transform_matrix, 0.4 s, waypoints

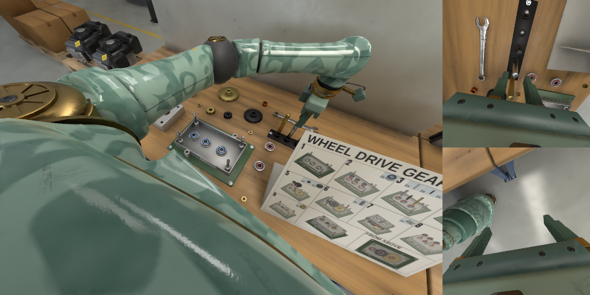R 120 -527 129, 0 -1 -100, 1 -100 1, 110. L 546 45 141, 0 1 -100, -99 -13 0, 32. Base. Head 40 60. Camera 105 42 540, 38 32 -87, 64 -77 0
right matrix: 1.000 0.007 -0.001 0.120 0.007 -1.000 -0.007 -0.527 -0.001 0.007 -1.000 0.129; gripper: 0.110
left matrix: 0.133 -0.991 0.000 0.546 -0.991 -0.133 0.005 0.045 -0.005 -0.001 -1.000 0.141; gripper: 0.032
base: 0.000 0.000 0.000
head: 0.699 1.050

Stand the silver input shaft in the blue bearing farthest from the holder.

right matrix: 1.000 0.007 -0.001 0.120 0.007 -1.000 -0.008 -0.527 -0.001 0.008 -1.000 0.130
left matrix: 0.133 -0.991 0.004 0.549 -0.991 -0.133 -0.002 0.047 0.002 -0.003 -1.000 0.100
